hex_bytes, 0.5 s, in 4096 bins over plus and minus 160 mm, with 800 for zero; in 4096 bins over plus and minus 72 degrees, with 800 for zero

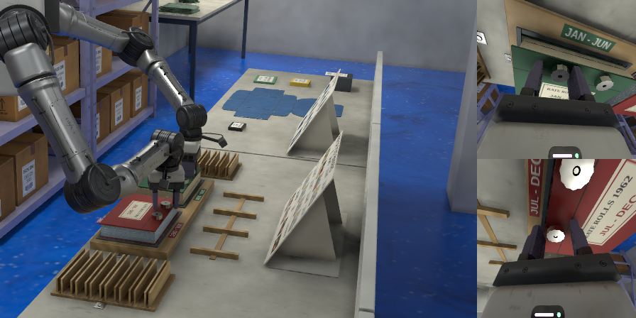R -157 778 1820, 0 100 0, -98 0 -21, 45. L -108 778 2092, 0 100 0, -8 0 -100, 45. Base. Camera 862, 2 33 94, 100 -6 0

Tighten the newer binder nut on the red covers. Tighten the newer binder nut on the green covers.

8068017937FF8007AE85C7FE80479E8057FF7AC85A800800800
